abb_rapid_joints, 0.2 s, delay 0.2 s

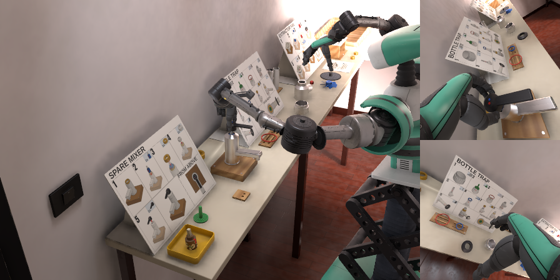R joints 129 44 -81 118 88 -96 74, 423 -84 324, 0 0 -100, 100 0 0, 96, tips 15 -12 123, 21 106 124, 4 106 125, -13 107 122, -28 104 102. L joints 115 63 -98 74 125 -76 -51, 557 332 195, -3 -2 -100, -47 88 -1, 33, tips 15 -23 124, 24 -71 125, 6 -70 125, -10 -43 56, -22 -42 51. Torso joints 234. Camera -382 1601 1071, 55 -66 -51, -78 -62 -3
T_ROB_R: MoveAbsJ [128.8,44.1,-80.9,118.2,88.5,-96.4,73.8], vmax, fine, tool0;
T_ROB_R: g_MoveTo 96.0;
T_ROB_R: Set_thumb [14.9,-12.0,123.1];
T_ROB_R: Set_index [21.1,105.6,124.2];
T_ROB_R: Set_middle [3.9,106.3,125.3];
T_ROB_R: Set_ring [-12.5,106.7,121.6];
T_ROB_R: Set_little [-28.1,104.4,102.2];
T_ROB_L: MoveAbsJ [114.5,63.0,-98.1,74.2,125.4,-76.0,-51.5], vmax, fine, tool0;
T_ROB_L: g_MoveTo 33.0;
T_ROB_L: Set_thumb [14.7,-22.5,124.3];
T_ROB_L: Set_index [23.8,-71.1,125.4];
T_ROB_L: Set_middle [5.8,-70.1,125.2];
T_ROB_L: Set_ring [-10.0,-43.4,55.6];
T_ROB_L: Set_little [-21.9,-41.9,50.7];
Set_torso [234.4];

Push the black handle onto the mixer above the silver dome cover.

T_ROB_R: MoveAbsJ [128.3,43.9,-80.0,117.9,88.3,-97.1,73.6], vmax, fine, tool0;
T_ROB_L: MoveAbsJ [115.2,63.0,-100.2,74.3,126.2,-75.0,-51.7], vmax, fine, tool0;
T_ROB_L: g_MoveTo 18.6;
T_ROB_L: Set_thumb [15.9,-36.4,122.0];
T_ROB_L: Set_index [22.8,-63.4,124.2];
T_ROB_L: Set_middle [5.7,-63.6,123.2];
T_ROB_L: Set_ring [-10.2,-43.6,55.5];
T_ROB_L: Set_little [-21.5,-41.9,50.6];
Set_torso [232.6];
